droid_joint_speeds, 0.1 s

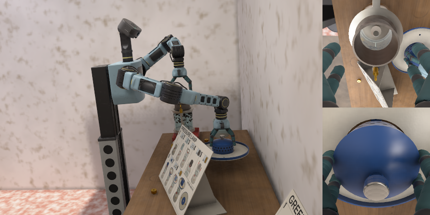R joints 73 36 -93 72 -99 73 42, 546 -222 873, -1 0 -100, -100 9 1, 104, tips 19 -60 132, 19 61 132, -19 60 132, -19 -60 132. L joints 125 8 -102 101 -57 78 81, 349 -53 1145, 0 0 -100, 100 -9 0, 95, tips 18 56 132, 19 -56 131, -19 -56 131, -19 56 131. Torso joints 773. Base. Camera 342 -1699 1414, -7 97 -21, 99 5 -9

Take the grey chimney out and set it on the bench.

[-0.20, -0.16, -0.04, -0.31, -0.05, -0.22, -0.11, 0.20, 0.000, 0.000, 0.000, 0.000, 0.000, 0.000, 0.000, 0.000, 0.000, 0.000, 0.000, 0.000, 0.00, 0.00, 0.00, 0.00, 0.00, 0.00, 0.00, 0.15, 0.000, 0.000, 0.000, 0.000, 0.000, 0.000, 0.000, 0.000, 0.000, 0.000, 0.000, 0.000, 0.000, 0.000, 0.000, 0.00]
